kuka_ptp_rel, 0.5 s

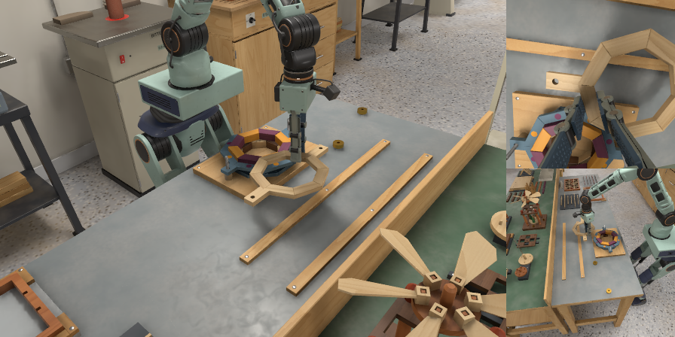R joints -2 31 -17 96 10 54 -42, 536 -95 111, 1 -1 -100, 40 -91 1, 23. Torso joints 359. Base. Camera 1081 -785 662, -59 58 -56, 73 68 -5

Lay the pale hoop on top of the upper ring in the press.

PTP_REL {A1 -8.65, A2 -19.85, A3 -0.31, A4 22.04, A5 -6.42, A6 -3.05, A7 10.09}
GRIP(11.9)
